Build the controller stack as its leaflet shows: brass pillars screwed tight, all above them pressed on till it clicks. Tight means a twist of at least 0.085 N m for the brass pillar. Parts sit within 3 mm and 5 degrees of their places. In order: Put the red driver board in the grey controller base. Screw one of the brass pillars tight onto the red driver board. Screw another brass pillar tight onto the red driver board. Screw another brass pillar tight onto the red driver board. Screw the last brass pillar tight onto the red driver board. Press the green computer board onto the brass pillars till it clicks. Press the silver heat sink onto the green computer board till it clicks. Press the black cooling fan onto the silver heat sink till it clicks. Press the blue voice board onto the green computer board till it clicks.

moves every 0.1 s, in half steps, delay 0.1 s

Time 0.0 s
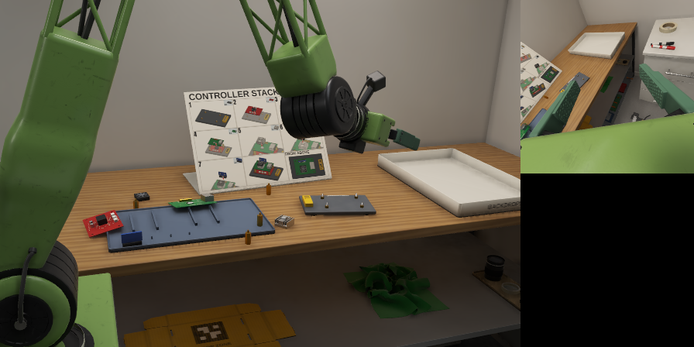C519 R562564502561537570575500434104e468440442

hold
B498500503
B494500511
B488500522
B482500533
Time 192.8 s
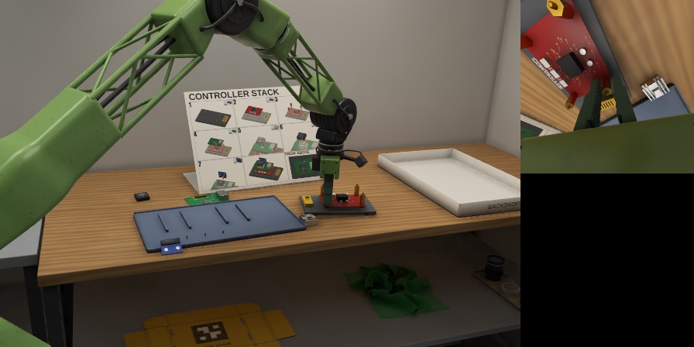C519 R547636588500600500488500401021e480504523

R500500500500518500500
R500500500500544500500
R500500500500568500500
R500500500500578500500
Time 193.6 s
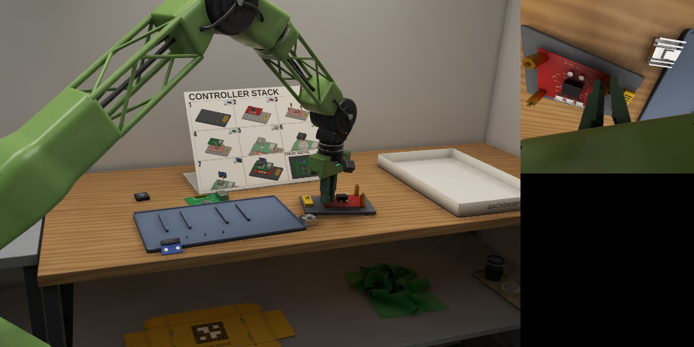C519 R547636588500600500421500438012e480504523

R500500500500580500500
R500500500500580500500
R500500500500580500500
R500500500500580500500
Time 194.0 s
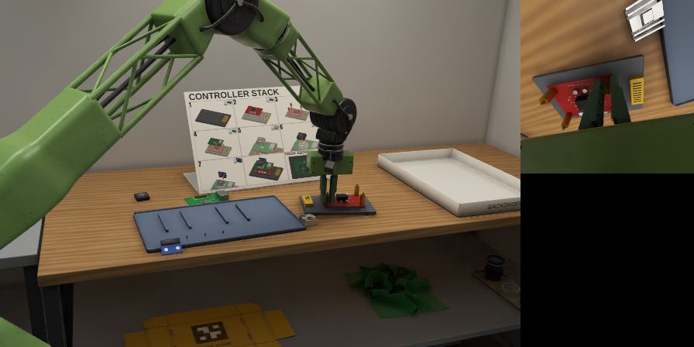C519 R547636588500600500400500495012e480504523

R500500500500580500500
R500500500500580500500
R500500500500580500500
R500500500498580500500
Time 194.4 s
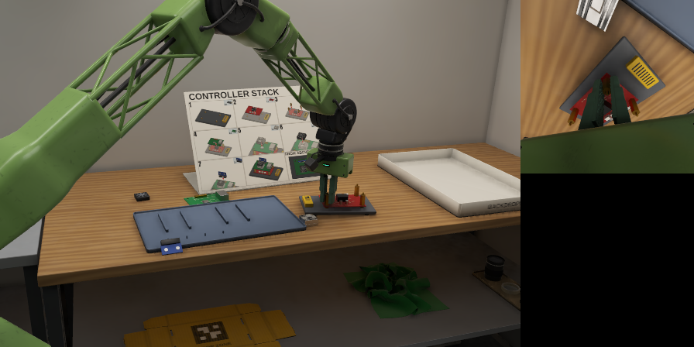C519 R547636588500600500415500553012e480504523

R500500500498580500500
R500500500500580500500
R500500500500580500500
R500498500500580500500
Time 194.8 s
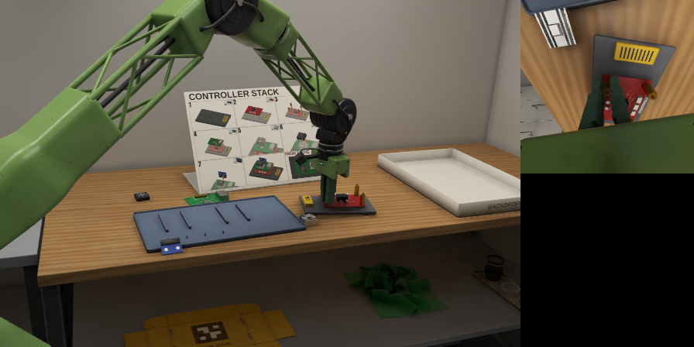C519 R547636588500600500462500593012e480504523

R500498500500580500500
R500498500500580500500
R500498500500578500500
R500498500500578500500
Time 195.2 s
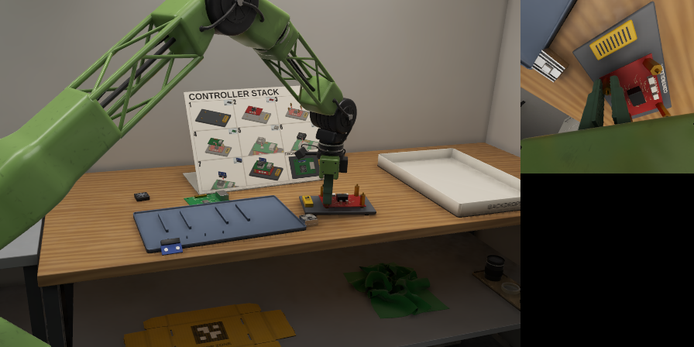C519 R547636588500600500523500597012e480504523

R500498500500580500500
R500498500500580500500
R500498500500580500500
R500498500498580500500
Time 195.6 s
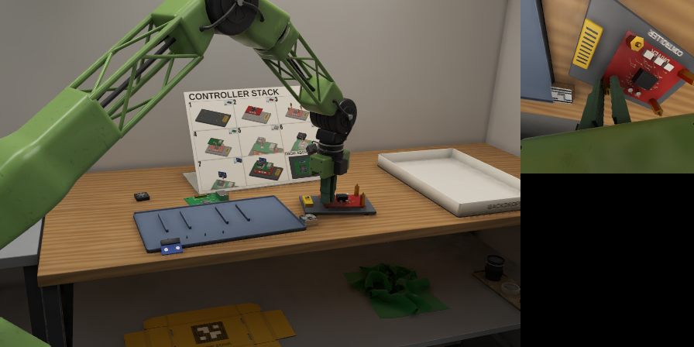C519 R547636588500600500574500567012e480504523

R500498500498580500500
R500498500500580500500
R500498500500580500500
R500498500500580500500
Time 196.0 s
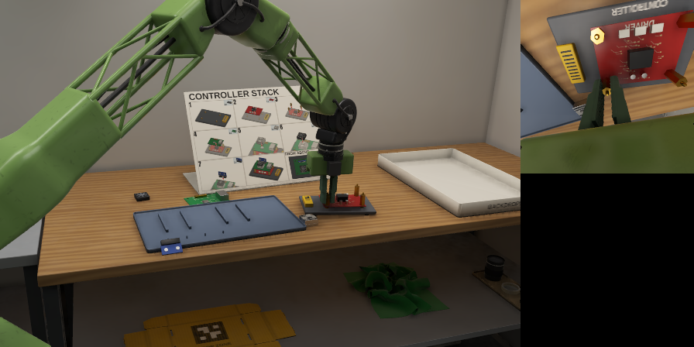C519 R547636588500600500599500511012e480504523

R500498500500580500500
R500498500500580500500
R500498500500564500500
R500498500500532500500
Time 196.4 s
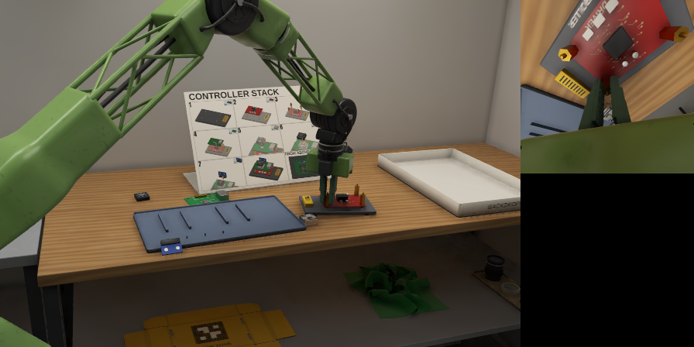C519 R547636588500600500587500452012e480504523

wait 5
R500496500
hold
hold
R500496500500494500514
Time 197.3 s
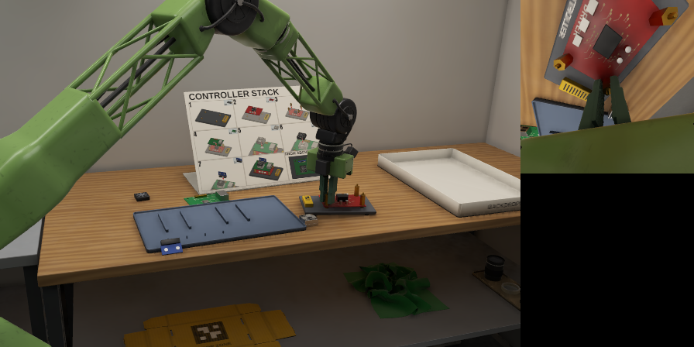C519 R547636588500600500580500440012e480504523

R500496500500482500509
R500496500500456500500
R500500500500432500500
R500502500500422500500
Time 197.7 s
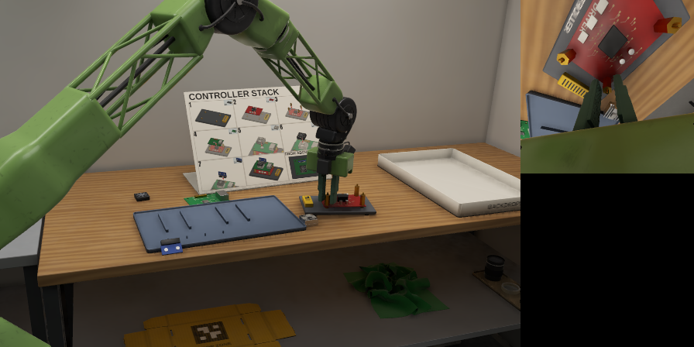C519 R547635588500600500589500454021e479504523

R500502500500420500500
R500500500500420500500
R500500500500420500500
R500500500500420500500
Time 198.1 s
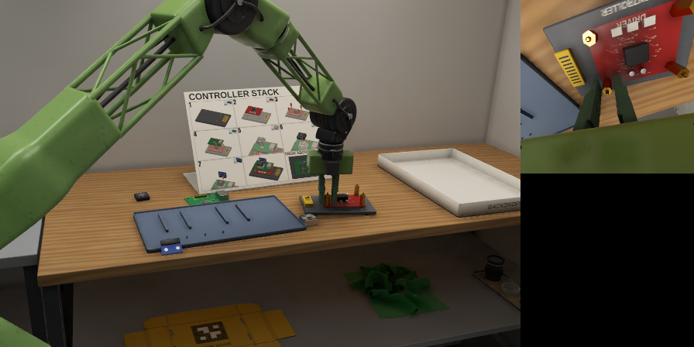C519 R547635588500600500599500514021e479504523

R500500500500422500500
R500500500500422500500
R500500500500420500500
R500500500500420500500
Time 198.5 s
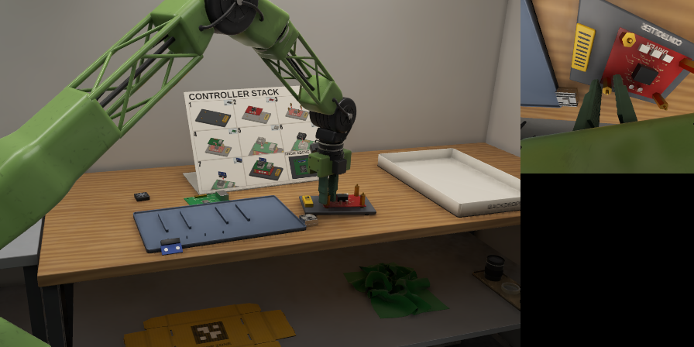C519 R547635588500600500573500568021e479504523

R500500500500420500500
R500500500500420502500
R500500500500420502500
R500500498500420500500
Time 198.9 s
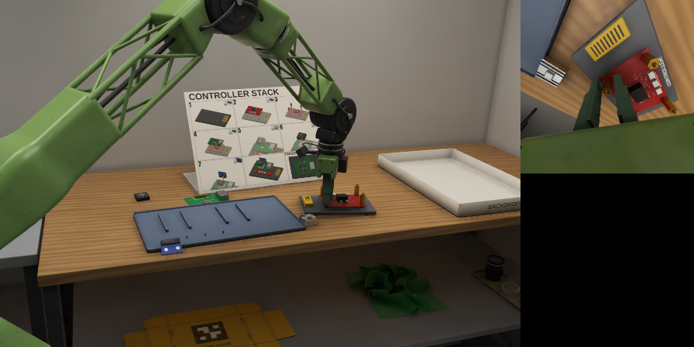C519 R547635588500600500520500598021e480504523

R500500500500420500500
R500500500500420500500
R500500500500422500500
R500500500500422500500
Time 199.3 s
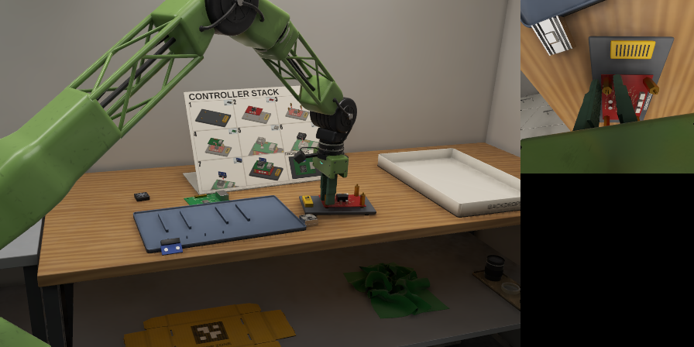C519 R547636588500600500460500591021e480504523

R500500500500420500500
R500500500500420500500
R500500500500420500500
R500500500500420500500
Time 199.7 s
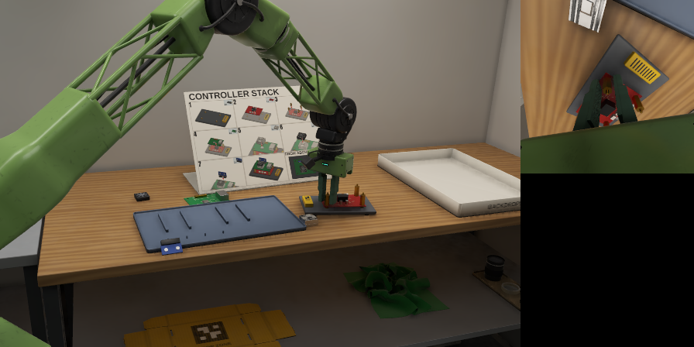C519 R547635588500600500414500552021e479504523

R500500500500420500500
R500500500500420500500
R500500500500420500500
R500500500500420500500
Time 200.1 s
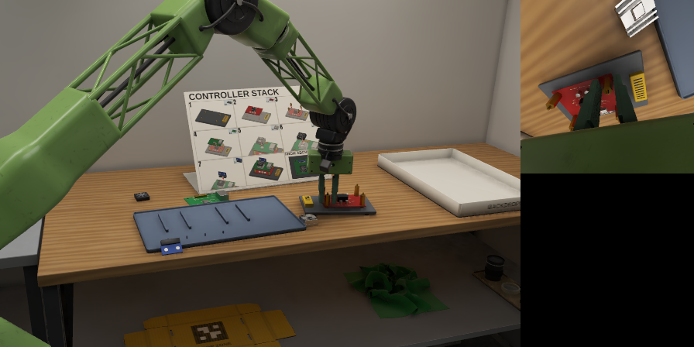C519 R547635588500600500400500492021e479504523

R500500500500420500500
R500500500500422502500
R500500500500422502500
R500500500500420500500
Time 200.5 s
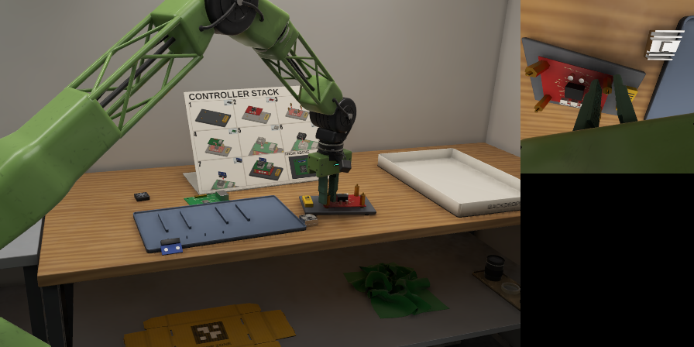C519 R547635588500600500423499436021e480504523

R500500500500420500500
R500500500502420500500
R500500500502436500500
R500498500500468500500
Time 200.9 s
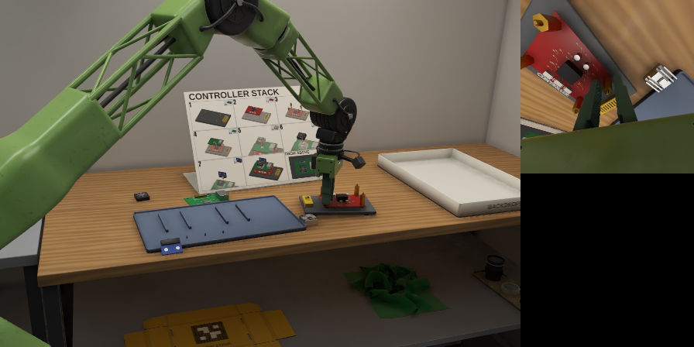C519 R547636588500600500474500403021e480504523

R500500500
hold
hold
hold
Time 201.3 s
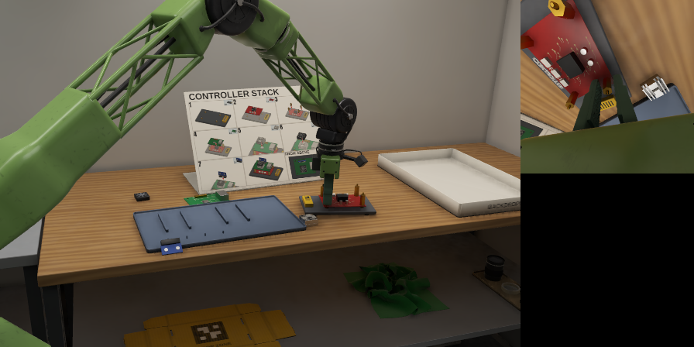C519 R547635588500600500488500401021e480504523

hold
R500502500
hold
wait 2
R500500500500506500485
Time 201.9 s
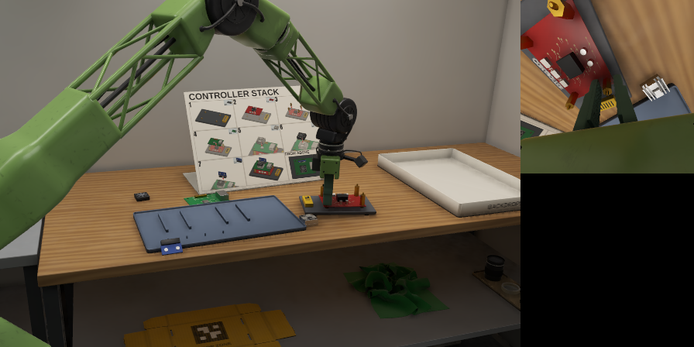C519 R547636588500600500488500401021e480504523

R500500500500518500500
R500500500500544500500
R500500500500568500500
R500500500500578500500
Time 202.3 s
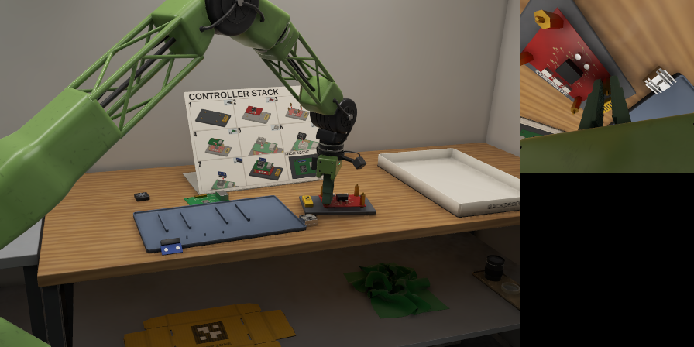C519 R547636588500600500464500407012e480504523

R500500500500578500500
R500500500500580500500
R500500500498580500500
R500500500498580500500
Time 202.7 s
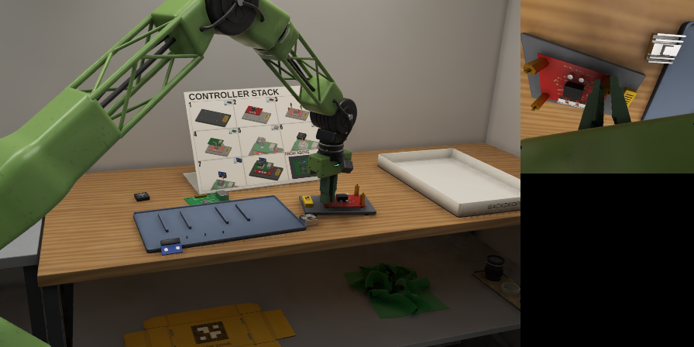C519 R547636588500600500417500444012e480504523

R500500500500580500500
R500500500500580500500
R500500500500580500500
R500500500500580500500
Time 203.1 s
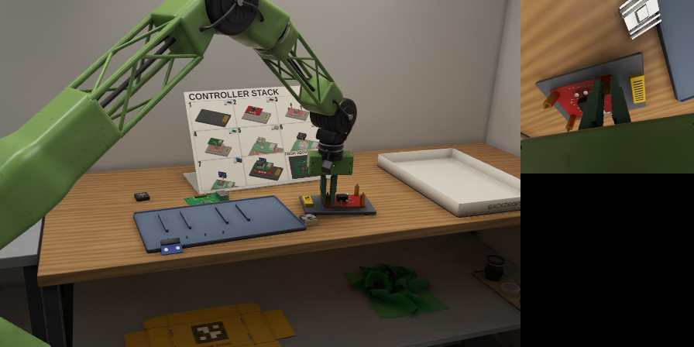C519 R547636588500600500400500503012e480504523

R500500500500580500500
R500498500500578500500
R500498500498578500500
R500498500498580500500
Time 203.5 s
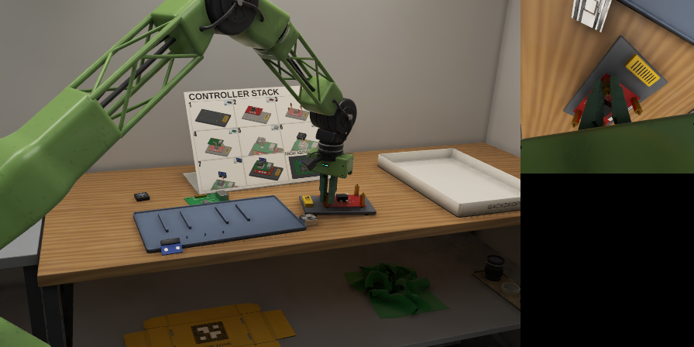C519 R547636588500600500420500559012e480504523

R500498500500580500500
R500498500500580500500
R500498500500580500500
R500498500500580500500
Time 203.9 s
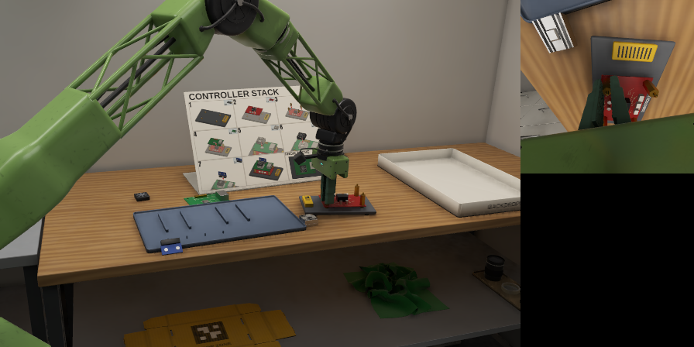C519 R547636588500600500469500595012e480504523

R500498500500580500500
R500498500500580500500
R500498500500580500500
R500498500500580500500
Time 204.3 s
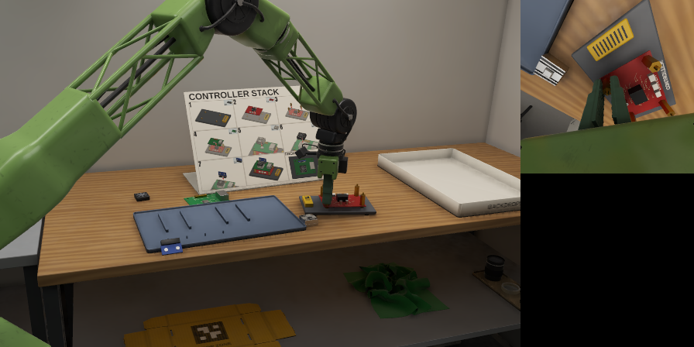C519 R547636588500600500530500595012e480504523

R500498500498580500500
R500498500498580500500
R500498500500580500500
R500498498500580500500
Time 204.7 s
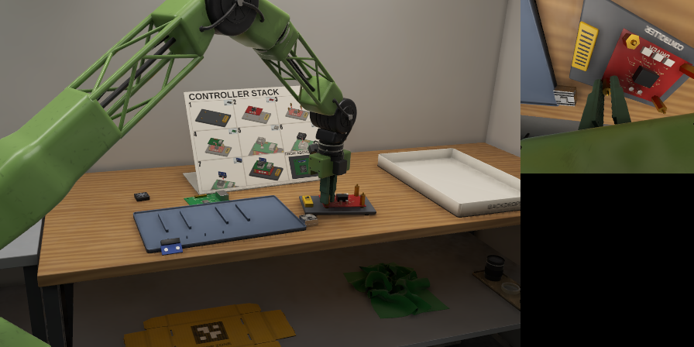C519 R547636588500600500580500560012e480504523

R500498498500580500500
R500498500500580500500
R500498500498578500500
R500498500498578500500
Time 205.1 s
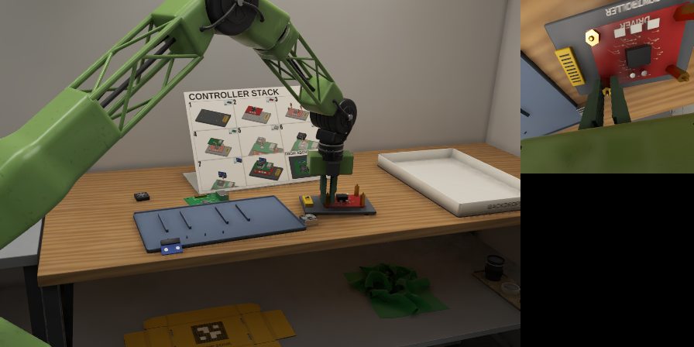C519 R547636588500600500600500503012e480504523

R500498500500580500500
R500498498500580500500
R500498498500564500500
R500498500500532500500
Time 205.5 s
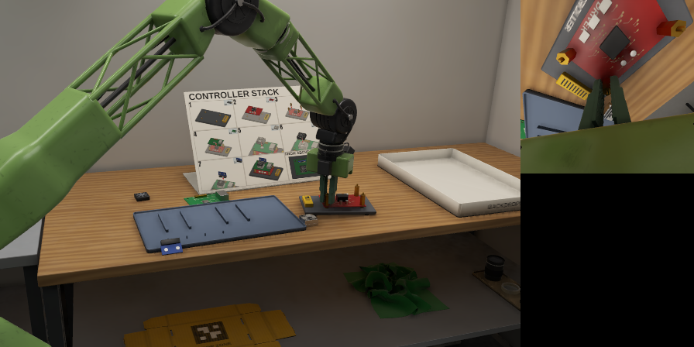C519 R547636588500600500585500447012e480504523

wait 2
R500498500500500500500
hold
R500498500500498500514
R500498500500490500508
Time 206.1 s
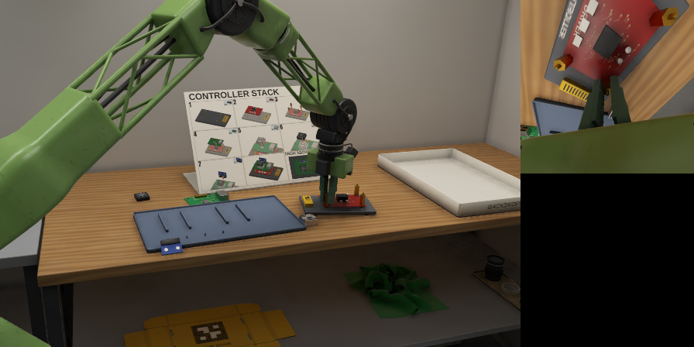C519 R547636588500600500580500440012e480504523

R500500500500474500500
R500502500500446500500
R500500500500426500500
R500500500500420500500
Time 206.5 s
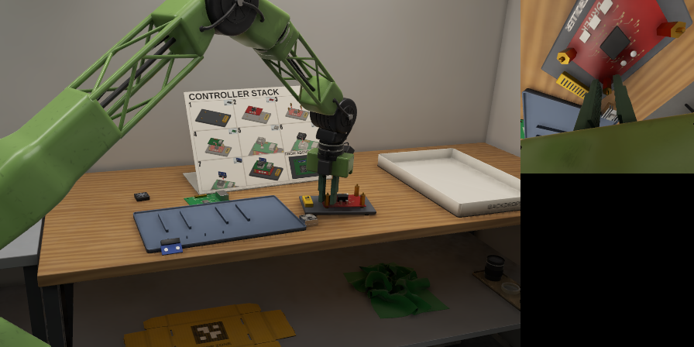C519 R547636588500600500591500459021e480504523

R500500500500420500500
R500500500500420500500
R500500498500422500500
R500500500500422500500
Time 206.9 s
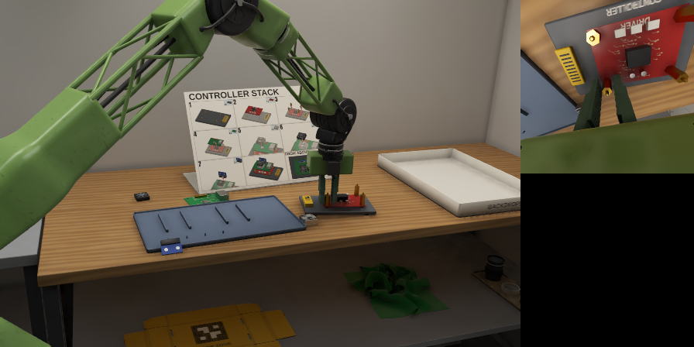C519 R547636588500600500598500520021e480504523

R500500500500420500500
R498500500500420500500
R500500500500420500500
R500500500500420502500
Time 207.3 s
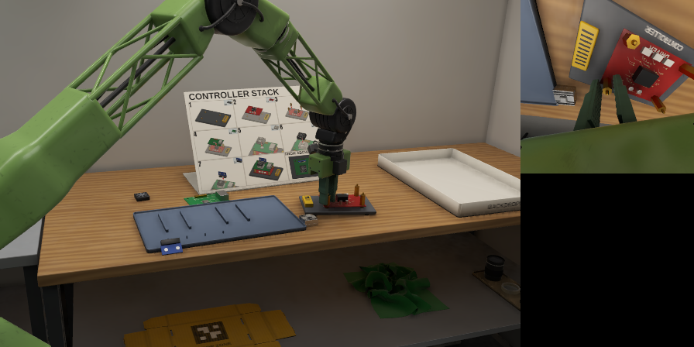C519 R547636588500600500569500572021e479504523

R500500500500420502500
R500500500500420500500
R500500500500420500500
R500500500500420500500
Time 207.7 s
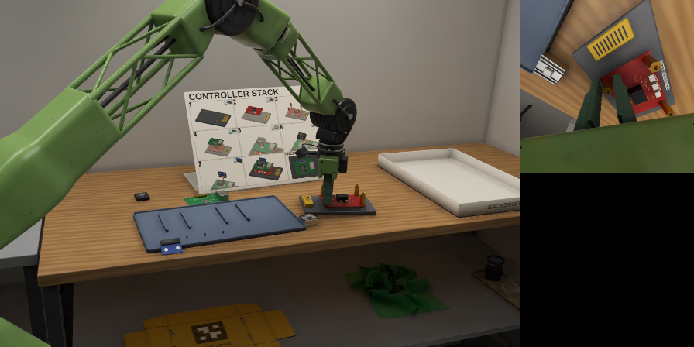C519 R547636588500600500514500599021e480504523

R500500500500420500500
R500500500500422500500
R500500500500422500500
R500500500500420502500
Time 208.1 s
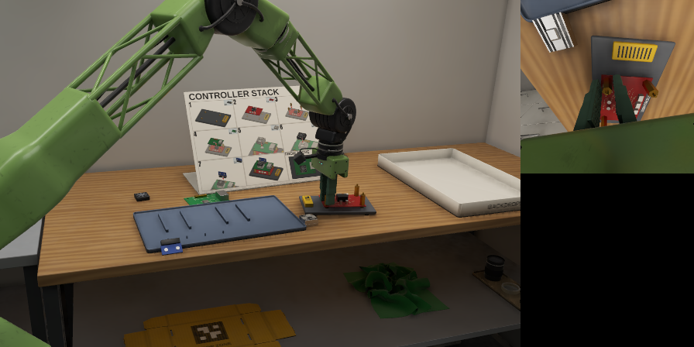C519 R547636588500600500454500589021e479504523

R500500500500420502500
R500500500500420500500
R500498500502420500500
R500500500502420500500
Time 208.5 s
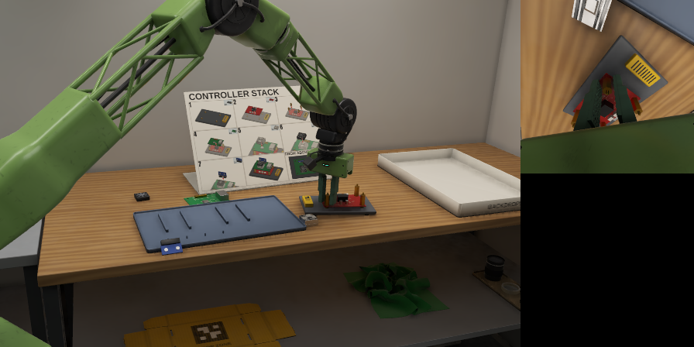C519 R547636588500600499411500546021e480504523

R500502498500420500500
R500500500500420500500
R500500500500420500500
R500500500500422500500
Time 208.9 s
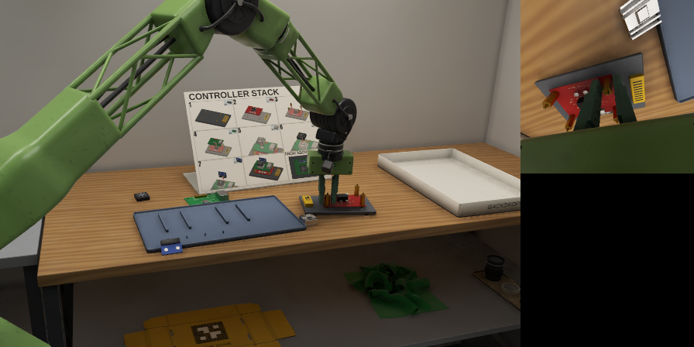C519 R547636588500600500401500486021e480504523

R500500500500422500500
R500500500500420500500
R500500500500420500500
R500500500500420500500
